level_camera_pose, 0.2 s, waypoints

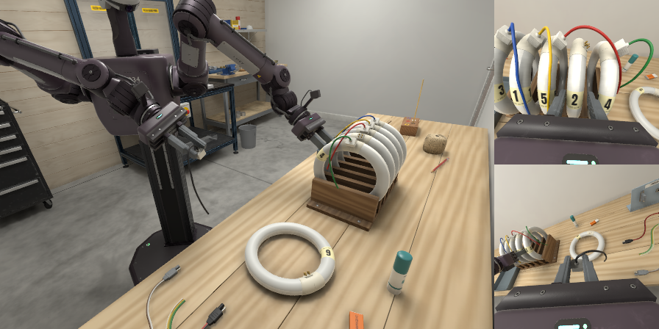R -125 220 520, 79 51 -35, -56 35 -75, 21. L 240 308 687, 63 57 -53, -64 -1 -77, 41. Camera 467, -2 45 89, 100 5 0
R469555380579551465444535425021 L560577422563557447436499423041

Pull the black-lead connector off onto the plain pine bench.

R469555380579551465444534424000 L559576423
